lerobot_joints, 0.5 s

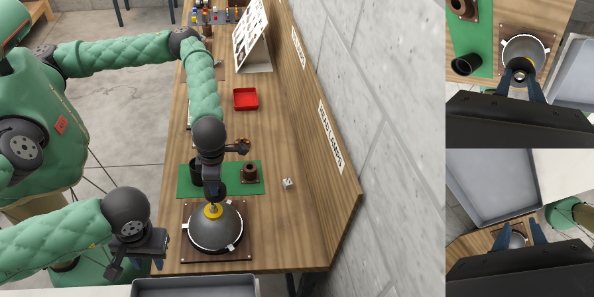R joints 34 116 -28 125 112 -85 123, 462 -605 1072, 0 0 -100, -98 21 0, 38. L joints 99 -7 -87 83 -82 92 -99, 636 -368 1012, 0 0 -100, -17 -99 0, 32. Torso joints 563. Base. Camera 611 -969 1782, 6 70 -72, 99 -14 -4
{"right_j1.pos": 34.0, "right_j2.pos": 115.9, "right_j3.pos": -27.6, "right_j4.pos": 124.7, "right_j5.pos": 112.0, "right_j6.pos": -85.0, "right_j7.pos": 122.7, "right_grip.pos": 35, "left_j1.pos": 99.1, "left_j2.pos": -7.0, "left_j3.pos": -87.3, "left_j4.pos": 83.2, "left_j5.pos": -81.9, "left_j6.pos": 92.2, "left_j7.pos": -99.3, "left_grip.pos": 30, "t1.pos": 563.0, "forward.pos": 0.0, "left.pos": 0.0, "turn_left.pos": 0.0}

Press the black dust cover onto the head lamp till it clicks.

{"right_j1.pos": 34.0, "right_j2.pos": 115.9, "right_j3.pos": -27.5, "right_j4.pos": 124.7, "right_j5.pos": 112.0, "right_j6.pos": -85.0, "right_j7.pos": 122.7, "right_grip.pos": 35, "left_j1.pos": 98.7, "left_j2.pos": -8.7, "left_j3.pos": -87.6, "left_j4.pos": 82.8, "left_j5.pos": -82.3, "left_j6.pos": 91.6, "left_j7.pos": -98.0, "left_grip.pos": 21, "t1.pos": 563.0, "forward.pos": 0.0, "left.pos": -0.1, "turn_left.pos": 0.0}
